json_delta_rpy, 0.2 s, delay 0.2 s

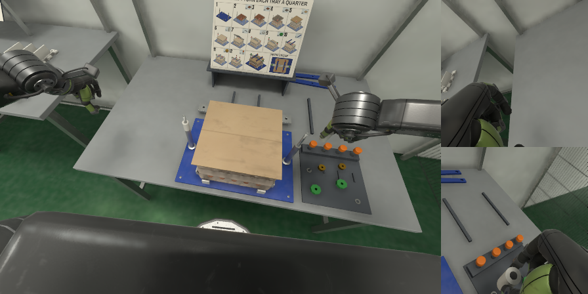R 425 -292 979, 18 8 -98, 42 -91 0, 10, tips 15 29 124, 15 63 125, 7 45 63, -10 42 56, -22 42 51. L 460 448 993, 0 0 -100, -94 -34 0, 28, tips 16 -17 106, 16 -76 107, 6 -44 75, -10 -40 67, -21 -39 60. Base. Camera 90 8 1414, 50 5 -86, 10 -99 0

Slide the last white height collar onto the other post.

{"right": {"position": {"x": 4.1, "y": 10.3, "z": -3.9}, "rotation": {"roll": 0.1, "pitch": -0.1, "yaw": 5.9}, "grip": 0.00}, "left": {"grip": 0.28}}
